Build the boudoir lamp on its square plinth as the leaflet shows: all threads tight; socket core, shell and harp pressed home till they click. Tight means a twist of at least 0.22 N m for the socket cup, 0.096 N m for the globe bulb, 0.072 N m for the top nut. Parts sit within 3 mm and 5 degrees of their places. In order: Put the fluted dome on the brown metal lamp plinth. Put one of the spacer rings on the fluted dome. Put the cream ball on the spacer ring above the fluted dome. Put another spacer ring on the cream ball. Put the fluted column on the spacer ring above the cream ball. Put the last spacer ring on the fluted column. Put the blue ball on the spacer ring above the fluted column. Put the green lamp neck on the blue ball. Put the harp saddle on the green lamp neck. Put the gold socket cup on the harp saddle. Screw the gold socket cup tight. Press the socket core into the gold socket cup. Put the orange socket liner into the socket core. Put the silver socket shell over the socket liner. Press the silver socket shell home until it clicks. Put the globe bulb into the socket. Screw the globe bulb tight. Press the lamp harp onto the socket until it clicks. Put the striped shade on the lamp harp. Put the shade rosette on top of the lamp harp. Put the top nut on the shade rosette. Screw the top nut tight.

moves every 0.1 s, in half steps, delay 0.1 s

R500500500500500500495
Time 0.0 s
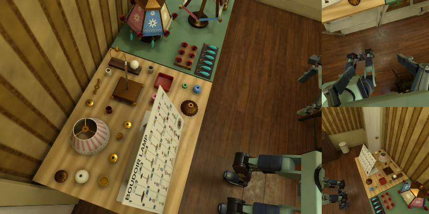C564 R654660342500600501532499595138e690556268

R489506501501500502500
R475514505502502503485
R452528509502502508500
R428542511502502512484
R414548514505504513500
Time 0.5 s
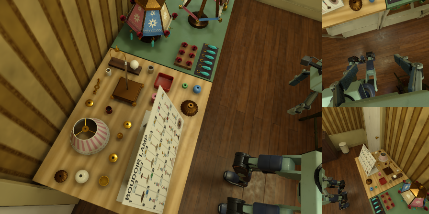C564 R646665344495600502533499595122e685556270

R408552515506504515482
R406552516504504516500
R404554517505504518483
R404552517507504517500
R406550516507504517483
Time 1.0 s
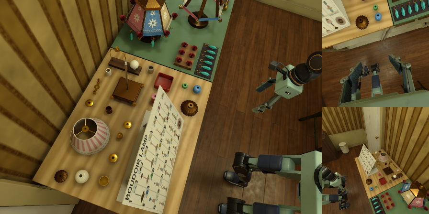C564 R618681349481598508537500593089e659560278

R405552515507504517500
R403552516507504517483
R403552516507504517500
R404552517507502517482
R404552517507502517500
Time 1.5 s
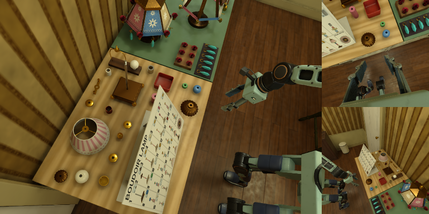C564 R592696353469594514540499592061e642568287

R404550517507504517483
R406548516507504517500e464540546
R409546514507504517491e470540549
R425538513506504515500e481534548
R443528509504502511500e491526542
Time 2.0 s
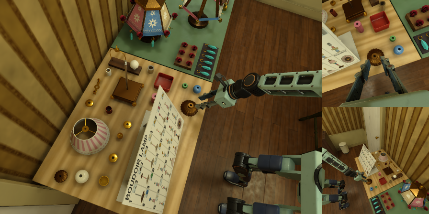C564 R570708357458589520543500590039e633577297

R466514505e500516528
Re505504513
hold
hold
R498502501
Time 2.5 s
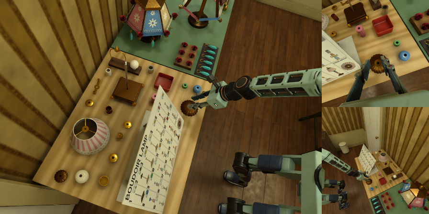C564 R564711358455587522543500590039e632581303

R498516505
R500532509e503520533
R502534508501500502500e507520537
R500528504e507516533
R500516500e505510520
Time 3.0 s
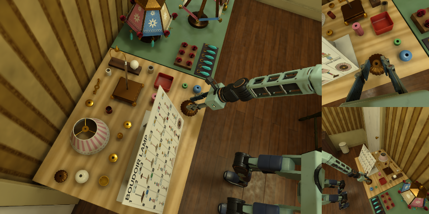C564 R565718360455587522543500590039e633585310

Re504504507
hold
R500500500500500500482
R500500500
hold
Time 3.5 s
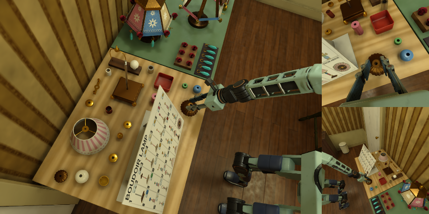C564 R565719360455587522543500590033e633585311

hold
hold
R500500500500500500494
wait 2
R500496500
R500486500e500484500
R500470500e498470501
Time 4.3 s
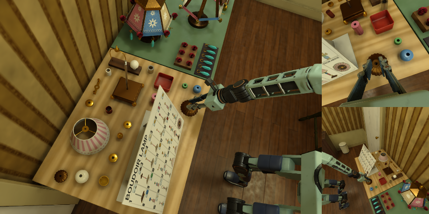C564 R565719360455587522543500590026e633585311

R500456500e499458498
R500448500e499452489
R500450500e499454489
R500456500e500458496
R500460500e500460500
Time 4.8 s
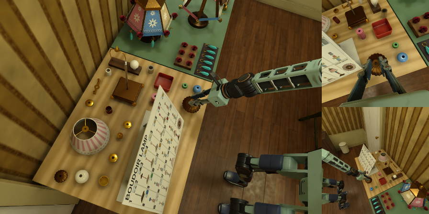C564 R565706359455587522543500590026e633572309

R500460500e500460500
R500460500e501460502
R500462500e502462503
R500460500e500462500
R500460500e500460500
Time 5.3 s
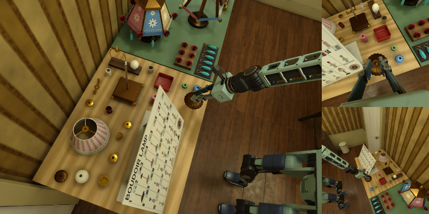C564 R565695360455587522543500590026e633561309

R500470500e500468509
Re501480513
R500496500
hold
hold
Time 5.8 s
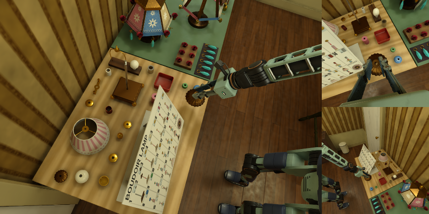C564 R564690360455587522543500590026e633556311

hold
hold
R500500500 B504498500
B513495500
B525491500
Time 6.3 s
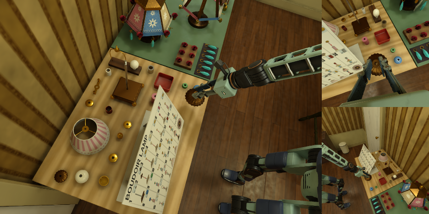C564 R564690360455586522543500590026e633556311

B537486500
B546482500
B552480500
B556479501
B558478501
